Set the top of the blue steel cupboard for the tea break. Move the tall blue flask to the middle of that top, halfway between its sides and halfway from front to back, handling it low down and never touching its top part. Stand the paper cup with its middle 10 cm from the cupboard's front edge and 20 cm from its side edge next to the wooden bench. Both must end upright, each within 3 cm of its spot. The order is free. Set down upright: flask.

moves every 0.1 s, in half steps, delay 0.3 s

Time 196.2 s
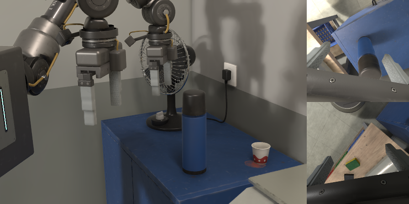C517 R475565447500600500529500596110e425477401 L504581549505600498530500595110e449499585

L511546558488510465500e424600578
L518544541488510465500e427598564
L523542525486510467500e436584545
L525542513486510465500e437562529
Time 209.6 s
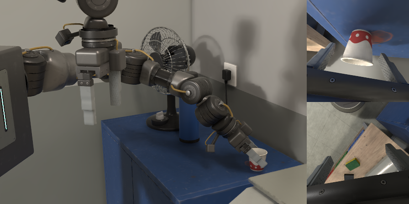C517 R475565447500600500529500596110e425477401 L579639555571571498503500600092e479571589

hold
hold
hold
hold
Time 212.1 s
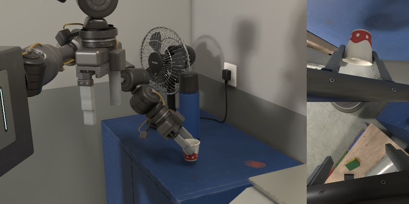C517 R475565447500600500529500596110e425477401 L525633562569570484524500597052e433557613

hold
hold
hold
L500508500
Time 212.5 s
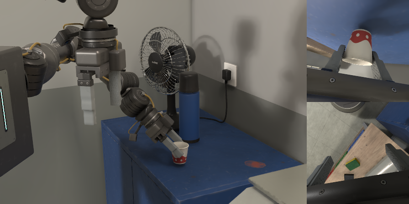C517 R475565447500600500529500596110e425477401 L520636563568571482526500597052e431556614

L500516500
L500518500
L502512500500500500540
hold
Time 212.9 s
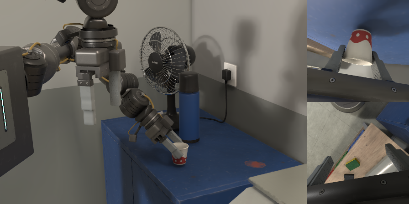C517 R475565447500600500529500596110e425477401 L520638563568571482526500597052e432556614

hold
hold
hold
hold
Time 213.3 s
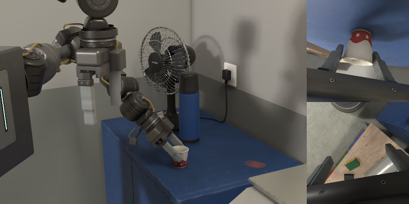C517 R475565447500600500529500596110e425477401 L520639563568571482526500597073e433557614

hold
hold
L492492500500500500518
L484482503
L474466507
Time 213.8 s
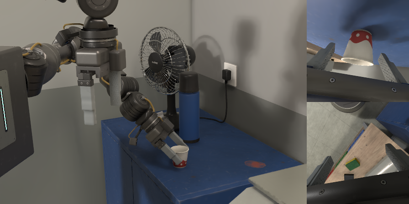C517 R475565447500600500529500596110e425477401 L520639563568571482526500597092e433557614

L467454512
L461444514
L457442514
L461446514e436478499
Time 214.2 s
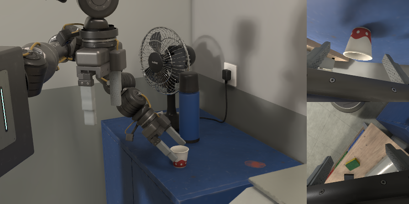C517 R475565447500600500529500596110e425477401 L515633564568571482526500597110e426553614

L469456512
L480468509
L486480507
hold
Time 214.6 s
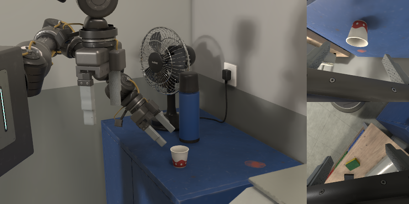C517 R475565447500600500529500596110e425477401 L507622567568571482526500597110e413548615

hold
hold
hold
hold
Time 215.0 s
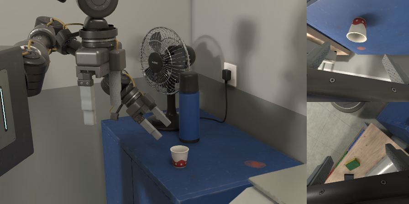C517 R475565447500600500529500596110e425477401 L506620568568571482526500597110e410547614

hold
hold
hold
hold
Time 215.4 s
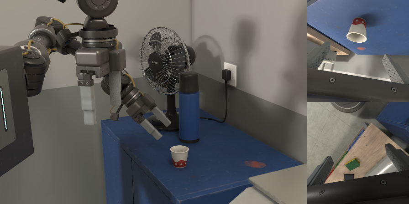C517 R475565447500600500529500596110e425477401 L506620568568571482526500597110e410547614

hold
hold
hold
hold
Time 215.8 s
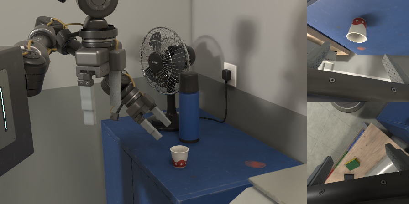C517 R475565447500600500529500596110e425477401 L506620568568571482526500597110e410547614

done
